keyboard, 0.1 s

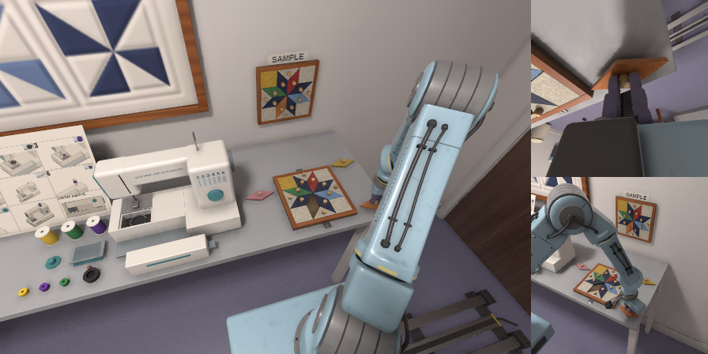R 370 681 507, -1 100 0, 100 1 -7, 13. Camera 717, 0 74 67, 100 0 0

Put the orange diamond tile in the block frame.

> a6 r8 s1 q2 x3
